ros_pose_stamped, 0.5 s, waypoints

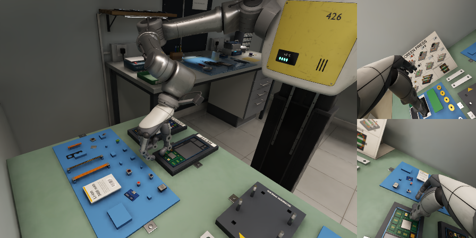R 579 -140 843, -3 18 -98, 100 -8 -5, 6, tips 17 36 123, 18 69 126, 7 47 80, -11 43 71. L 589 306 1112, 0 0 -100, -100 0 0, 104, tips 9 10 133, 25 -112 135, 7 -113 135, -11 -113 131. Base. Camera 849 219 1229, -60 -63 -50, -75 65 7
right_pose: {position: {x: 0.5788, y: -0.1398, z: 0.8426}, orientation: {x: -0.732, y: -0.675, z: -0.050, w: 0.079}}
right_gripper: {position: 0.0058}
right_thumb: {thumb_x: 0.0173, thumb_y: 0.0364, thumb_z: 0.1227}
right_index: {index_x: 0.0176, index_y: 0.0694, index_z: 0.1260}
right_middle: {middle_x: 0.0071, middle_y: 0.0473, middle_z: 0.0800}
right_ring: {ring_x: -0.0106, ring_y: 0.0433, ring_z: 0.0710}
left_pose: {position: {x: 0.5892, y: 0.3061, z: 1.1119}, orientation: {x: 0.707, y: -0.707, z: -0.001, w: 0.001}}
left_gripper: {position: 0.1037}
left_thumb: {thumb_x: 0.0088, thumb_y: 0.0099, thumb_z: 0.1331}
left_index: {index_x: 0.0249, index_y: -0.1125, index_z: 0.1349}
left_middle: {middle_x: 0.0065, middle_y: -0.1126, middle_z: 0.1353}
left_ring: {ring_x: -0.0114, ring_y: -0.1132, ring_z: 0.1313}
base: {forward: 0.0000, left: 0.0000, turn_left: 0.000}

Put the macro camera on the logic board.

right_pose: {position: {x: 0.5976, y: -0.1330, z: 0.8379}, orientation: {x: -0.736, y: -0.670, z: -0.081, w: 0.056}}
right_gripper: {position: 0.0037}
right_thumb: {thumb_x: 0.0172, thumb_y: 0.0362, thumb_z: 0.1227}
right_index: {index_x: 0.0181, index_y: 0.0647, index_z: 0.1240}
right_middle: {middle_x: 0.0063, middle_y: 0.0469, middle_z: 0.0794}
right_ring: {ring_x: -0.0106, ring_y: 0.0433, ring_z: 0.0711}
left_pose: {position: {x: 0.5894, y: 0.3062, z: 1.1114}, orientation: {x: 0.707, y: -0.707, z: 0.000, w: 0.001}}
base: {forward: -0.0001, left: -0.0002, turn_left: 0.000}
